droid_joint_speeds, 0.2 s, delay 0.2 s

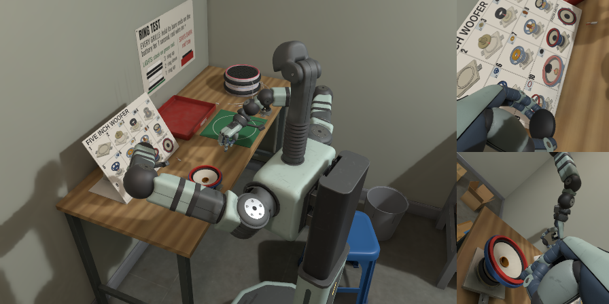R joints 104 75 78 119 36 -30 -107, 421 -173 159, 7 33 -94, 20 92 34, 0, tips 18 37 68, 14 40 105, 5 36 62, -9 34 56. L joints 118 33 54 96 40 4 -46, 586 147 122, -1 1 -100, -94 34 1, 36, tips 13 -14 104, 20 -63 105, 5 -62 105, -8 -36 47. Torso joints 689. Base. Camera -297 824 1089, 46 -65 -61, -81 -58 1

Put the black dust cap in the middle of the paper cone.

[-0.02, -0.01, -0.01, 0.00, -0.02, 0.01, -0.02, 1.00, 0.000, 0.000, 0.000, 0.000, 0.000, 0.000, 0.000, 0.000, 0.000, 0.000, 0.000, 0.000, -0.06, -0.27, 0.29, 0.38, 0.18, 0.22, 0.35, 0.73, 0.000, 0.000, 0.000, 0.000, 0.000, 0.000, 0.000, 0.000, 0.000, 0.000, 0.000, 0.000, 0.009, 0.000, 0.000, 0.00]
